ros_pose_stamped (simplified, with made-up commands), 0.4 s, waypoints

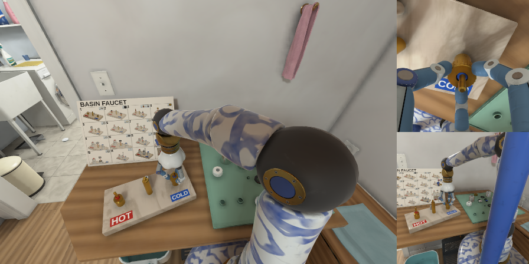R 380 182 80, 0 1 -100, 5 -100 -1, 30, tips 0 -24 147, 19 10 145, -21 10 145. Base. Camera 25 140 571, 77 -11 -62, -14 -99 0
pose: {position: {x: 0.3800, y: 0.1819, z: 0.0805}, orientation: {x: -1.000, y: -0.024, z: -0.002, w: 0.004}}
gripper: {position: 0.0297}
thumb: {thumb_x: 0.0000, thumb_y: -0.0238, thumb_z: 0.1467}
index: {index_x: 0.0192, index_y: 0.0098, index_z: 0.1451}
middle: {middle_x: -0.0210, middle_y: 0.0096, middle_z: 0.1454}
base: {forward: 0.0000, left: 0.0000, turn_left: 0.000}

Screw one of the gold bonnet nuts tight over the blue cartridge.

pose: {position: {x: 0.3809, y: 0.1797, z: 0.0805}, orientation: {x: -1.000, y: -0.018, z: -0.002, w: 0.002}}
gripper: {position: 0.0171}
thumb: {thumb_x: 0.0000, thumb_y: -0.0250, thumb_z: 0.1468}
index: {index_x: 0.0202, index_y: 0.0099, index_z: 0.1451}
middle: {middle_x: -0.0221, middle_y: 0.0096, middle_z: 0.1454}
base: {forward: 0.0002, left: -0.0003, turn_left: 0.001}
